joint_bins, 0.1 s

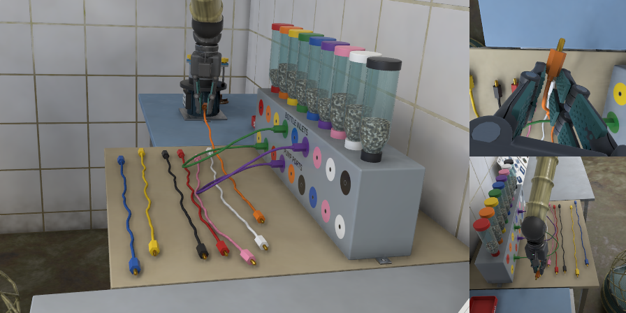R joints 101 4 51 82 -71 -52 0, 768 146 130, 2 5 -100, 93 -36 0, 17. Torso joints 806. Base. Camera 327 -1335 503, 32 89 -32, 94 -32 5

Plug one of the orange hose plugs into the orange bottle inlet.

131 129 125 132 127 131 145 20 128 128 128 128
